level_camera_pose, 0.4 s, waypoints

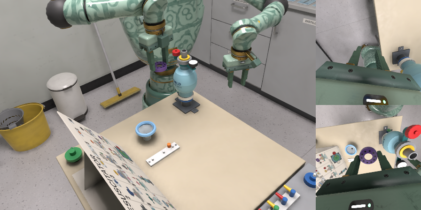R -41 461 792, 1 100 0, 74 0 68, 51. L 249 601 835, -1 100 0, -99 -1 -16, 41. Base. Camera 712, -6 63 77, 100 10 0
R490615448501600500574500568051 L562650459499600500401499484041 B500500500

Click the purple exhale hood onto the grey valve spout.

R510603457500600500574500568041 L563652459499600500401499484041
